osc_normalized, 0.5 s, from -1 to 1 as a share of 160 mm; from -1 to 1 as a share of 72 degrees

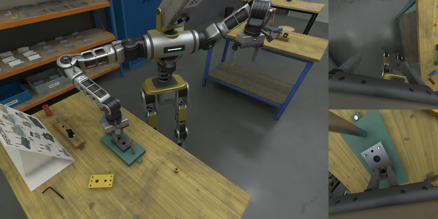R 338 -368 60, 0 0 -100, 26 -96 0, 20. L 353 238 390, 0 0 -100, 0 -100 0, 110. Base. Camera 958 -354 776, -70 25 -67, 33 95 1

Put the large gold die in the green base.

[-0.006, 0.003, 0.009, -0.001, 0.002, -0.001, 0.43, 0.000, 0.000, 0.000, 0.000, 0.000, 0.000, -1.00, 0.000, 0.000, 0.000]
